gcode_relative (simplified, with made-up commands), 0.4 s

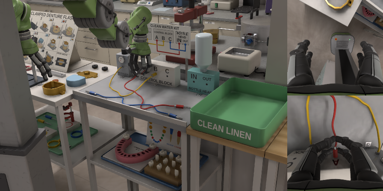R 635 -225 905, -5 7 -100, 41 91 5, 0, tips 19 -3 145, 18 6 146, -18 10 146, -18 -11 145. L 358 149 988, 0 0 -100, 0 -100 0, 126, tips 18 74 147, 18 -74 147, -18 -74 147, -18 74 147. Base. Camera -804 -604 1459, 88 22 -41, 22 -97 -5

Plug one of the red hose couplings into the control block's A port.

T1 G91 G1 X-8.0 Y4.0 Z-5.9
T2 G91 G1 X0.5 Y-0.1 Z-0.2
